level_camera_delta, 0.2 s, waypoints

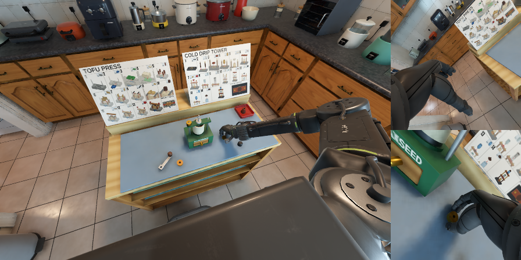R 169 656 419, 0 100 0, -39 0 92, 33, tips 13 17 105, 20 62 106, 6 62 105, -8 34 55, -18 33 50. L -546 279 45, 0 100 0, 29 0 -96, 81, tips 13 10 103, 18 -89 104, 3 -89 105, -11 -90 102, -24 -88 86. Base. Head -17 54. Camera 1465, 0 81 58, 100 0 0

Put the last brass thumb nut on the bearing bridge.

R500501499500500500473t499509500i500489500m500491500r500500498l501500500 L500500500500500500500 B500500500 E501500
